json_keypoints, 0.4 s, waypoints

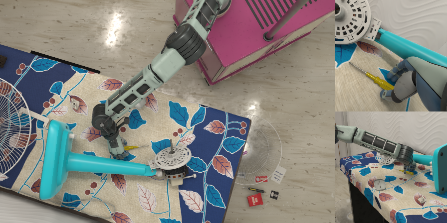R 964 390 22, -15 20 -97, 36 92 14, 29, tips 13 19 105, 17 60 106, 3 61 105, -10 61 102, -24 63 91. Camera 784 449 1352, -4 -9 -100, -88 47 0
{"arm": {"points": [981.8, 366.1, 138.0, 955.2, 367.6, 18.4, 973.0, 413.1, 25.2], "thumb": [12.9, 18.7, 104.8], "index": [17.5, 60.5, 105.5], "middle": [3.4, 60.8, 105.5], "ring": [-10.3, 60.7, 102.2], "little": [-23.5, 62.7, 91.4]}}

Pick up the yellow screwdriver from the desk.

{"arm": {"points": [985.0, 374.7, 127.8, 955.3, 367.3, 9.1, 973.1, 413.1, 12.1], "thumb": [13.1, 18.5, 105.0], "index": [17.5, 60.6, 105.6], "middle": [3.4, 61.0, 105.5], "ring": [-10.4, 60.7, 102.2], "little": [-23.4, 63.2, 91.6]}}
